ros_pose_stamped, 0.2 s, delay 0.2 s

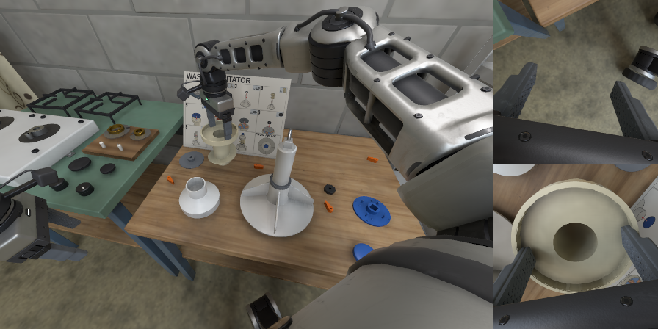R 586 -180 181, 0 0 -100, 99 15 0, 91. L 421 216 132, 6 -25 -97, -97 -24 0, 78. Base. Camera 113 -37 515, 63 -32 -71, -45 -89 0
right_pose: {position: {x: 0.5860, y: -0.1798, z: 0.1805}, orientation: {x: -0.651, y: -0.759, z: -0.001, w: 0.002}}
right_gripper: {position: 0.0912}
left_pose: {position: {x: 0.4214, y: 0.2158, z: 0.1317}, orientation: {x: 0.780, y: -0.612, z: 0.102, w: 0.081}}
left_gripper: {position: 0.0784}
base: {forward: 0.0000, left: 0.0000, turn_left: 0.000}

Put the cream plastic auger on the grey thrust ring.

right_pose: {position: {x: 0.5495, y: -0.1939, z: 0.2971}, orientation: {x: -0.757, y: -0.654, z: -0.001, w: 0.001}}
right_gripper: {position: 0.0943}
left_pose: {position: {x: 0.4212, y: 0.2159, z: 0.1322}, orientation: {x: 0.780, y: -0.612, z: 0.102, w: 0.081}}
